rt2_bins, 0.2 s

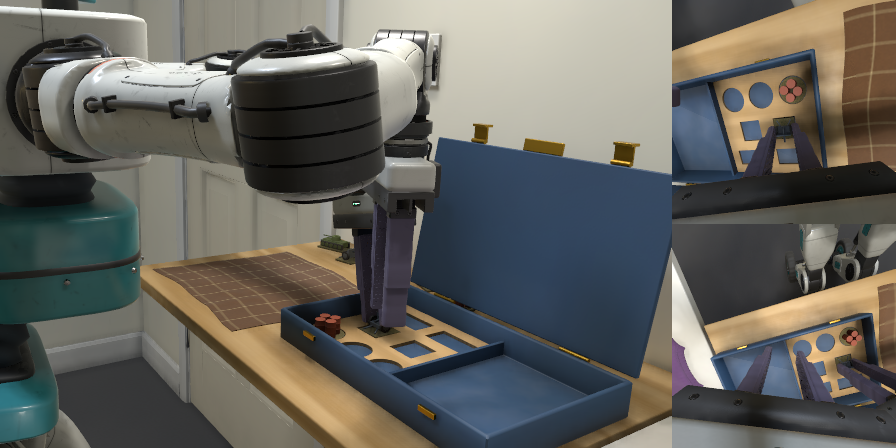R 339 -330 107, 0 0 -100, 34 94 0, 44. L 427 -184 32, 0 -22 -98, -5 97 -22, 30. Base. Camera -64 -913 364, 48 84 -23, 87 -49 3

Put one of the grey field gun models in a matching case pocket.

0 128 128 128 128 128 128 167 128 128 123 127 129 128 255 128 128 128
